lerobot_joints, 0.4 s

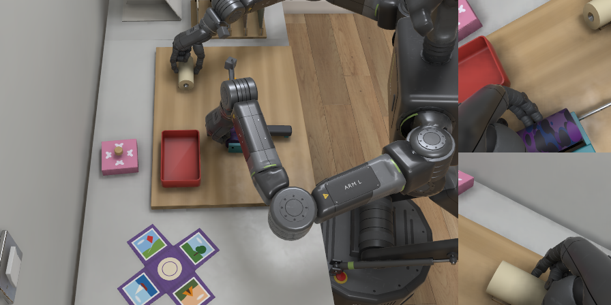R joints 88 36 -76 83 -115 54 -138, 665 -112 50, 3 26 -97, 98 20 9, 26, tips 15 18 125, 15 74 126, 7 43 74, -10 41 66, -21 39 60. L joints 90 35 -74 101 78 -87 81, 502 76 49, -41 -33 -85, -87 -14 47, 41, tips 15 -18 124, 24 -74 125, 6 -75 125, -10 -41 66, -21 -39 59. Torso joints 178. Camera 426 935 1160, 5 -57 -82, -99 -15 4
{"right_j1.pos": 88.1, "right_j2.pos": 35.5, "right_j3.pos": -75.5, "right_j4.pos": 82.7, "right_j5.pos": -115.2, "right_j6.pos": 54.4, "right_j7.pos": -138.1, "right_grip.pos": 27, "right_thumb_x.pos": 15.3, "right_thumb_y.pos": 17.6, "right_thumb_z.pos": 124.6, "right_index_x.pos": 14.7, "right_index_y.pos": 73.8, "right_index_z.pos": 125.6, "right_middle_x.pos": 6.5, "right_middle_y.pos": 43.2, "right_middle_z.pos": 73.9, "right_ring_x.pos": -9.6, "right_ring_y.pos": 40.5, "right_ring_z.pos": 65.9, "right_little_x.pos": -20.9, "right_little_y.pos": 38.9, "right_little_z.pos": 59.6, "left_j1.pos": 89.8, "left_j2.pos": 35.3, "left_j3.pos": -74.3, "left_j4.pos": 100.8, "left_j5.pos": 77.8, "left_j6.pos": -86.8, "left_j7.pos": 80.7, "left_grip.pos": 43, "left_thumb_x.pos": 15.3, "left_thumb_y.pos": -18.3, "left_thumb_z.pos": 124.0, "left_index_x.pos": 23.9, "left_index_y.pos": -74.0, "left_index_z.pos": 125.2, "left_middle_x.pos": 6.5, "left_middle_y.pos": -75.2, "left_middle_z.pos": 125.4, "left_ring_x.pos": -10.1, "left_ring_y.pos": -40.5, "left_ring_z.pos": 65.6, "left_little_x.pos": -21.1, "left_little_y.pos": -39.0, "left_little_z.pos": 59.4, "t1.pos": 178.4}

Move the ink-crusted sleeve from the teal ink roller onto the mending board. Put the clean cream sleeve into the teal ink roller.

{"right_j1.pos": 88.6, "right_j2.pos": 35.5, "right_j3.pos": -75.4, "right_j4.pos": 82.8, "right_j5.pos": -114.8, "right_j6.pos": 55.0, "right_j7.pos": -138.1, "right_grip.pos": 8, "right_thumb_x.pos": 16.8, "right_thumb_y.pos": 42.9, "right_thumb_z.pos": 118.2, "right_index_x.pos": 18.0, "right_index_y.pos": 48.8, "right_index_z.pos": 118.4, "right_middle_x.pos": 6.5, "right_middle_y.pos": 43.2, "right_middle_z.pos": 71.4, "right_ring_x.pos": -9.6, "right_ring_y.pos": 40.6, "right_ring_z.pos": 63.4, "right_little_x.pos": -20.9, "right_little_y.pos": 39.3, "right_little_z.pos": 57.1, "left_j1.pos": 90.1, "left_j2.pos": 35.4, "left_j3.pos": -74.2, "left_j4.pos": 101.4, "left_j5.pos": 77.5, "left_j6.pos": -86.9, "left_j7.pos": 81.1, "left_grip.pos": 24, "left_thumb_x.pos": 17.3, "left_thumb_y.pos": -42.7, "left_thumb_z.pos": 118.7, "left_index_x.pos": 22.8, "left_index_y.pos": -63.3, "left_index_z.pos": 123.2, "left_middle_x.pos": 5.6, "left_middle_y.pos": -63.5, "left_middle_z.pos": 122.3, "left_ring_x.pos": -10.2, "left_ring_y.pos": -40.5, "left_ring_z.pos": 63.1, "left_little_x.pos": -21.1, "left_little_y.pos": -39.0, "left_little_z.pos": 57.4, "t1.pos": 178.4}
